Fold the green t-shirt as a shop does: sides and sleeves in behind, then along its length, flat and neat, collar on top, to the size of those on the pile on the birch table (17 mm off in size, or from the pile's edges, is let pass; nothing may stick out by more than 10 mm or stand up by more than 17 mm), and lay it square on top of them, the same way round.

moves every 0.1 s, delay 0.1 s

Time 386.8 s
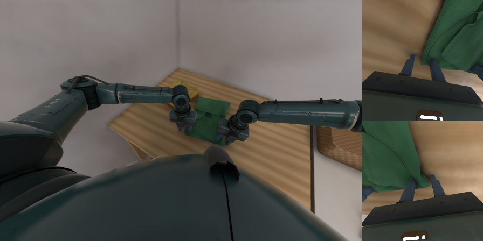C553 R548627317490599503595511470039e612540279 L505626331510599497595490469038e426560320 E514553

R500502500 L500503500
R500502500 L500503500
L501503500
R500502500 L501503500
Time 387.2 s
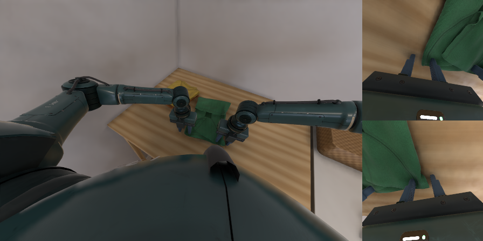C553 R548628317491599503595510470039e611540280 L505627331510599497595490469038e427561320 E514553

hold
hold
R500502500500500500495 L501503500499499500496
R499502500
R499502500500500500495 L502503499500500499494
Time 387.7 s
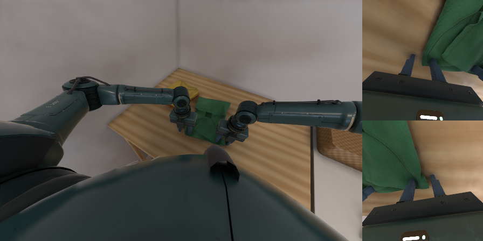C553 R548628317490599504595510470036e612541280 L505627331509600497595491470037e427561320 E514553

R499502500 L503502498
R499503500499500500495 L503502499499500499496
R499503501 L503502499
R499502500499500499496 L502502499500500500496
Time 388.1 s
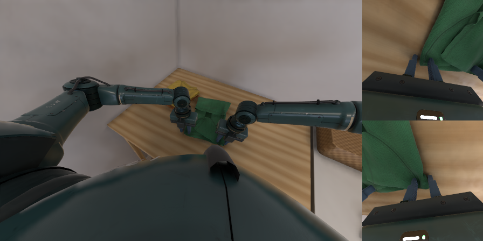C553 R547628317490599504595511470027e611541280 L506627331510599497595490470028e427561320 E514553

hold
R500503500500501499496 L501503499500500500497
R499503500 L502503499
R499503500500500500496 L502503499499500501494
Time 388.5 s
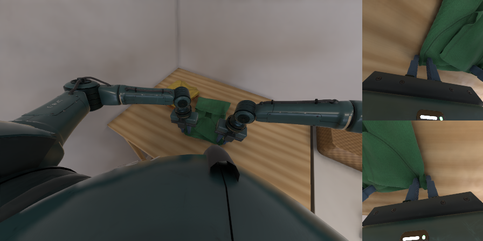C553 R546628317490599504595511469020e611541281 L507627331510599497595489470021e428562320 E514553

R499503501
R500503500499500499496 L500503499500500501497
R499503500 L501503499
R499503500499500499494 L501503499500500500493
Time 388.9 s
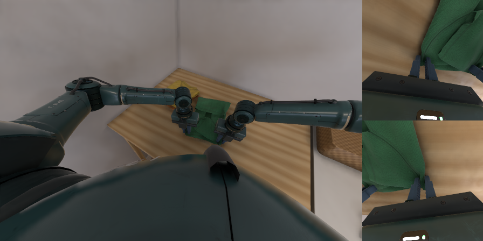C553 R545628318490599504595511469013e610541281 L507627331510599497595489470013e428562320 E514553

R498502501500500500494 L502502499500500500494
R498503501 L501503499
L501503500
hold
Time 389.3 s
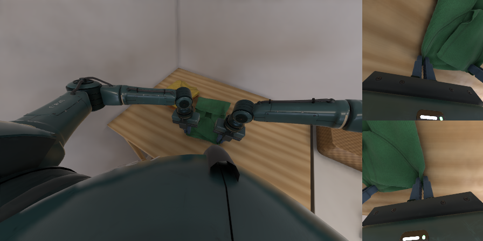C553 R545628318490599504595511469006e609541282 L508627330510599497595489470006e429562320 E514553

hold
R500500500498500501500 L500500500498500501500
R499497500496500502500 L501497500496500501500
R500494501495500503490 L501494501494500501500
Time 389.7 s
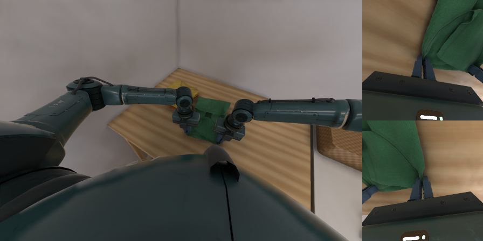C553 R545627318490599502594511469006e610541282 L508627330510599495595489470006e429562320 E514553

R500491501494500503500 L500491501494500501500
R501489501494500503500 L500489501493500501500
R500487501493500504500 L501488501492500501500
R500487502492500505500 L501486501491500501500
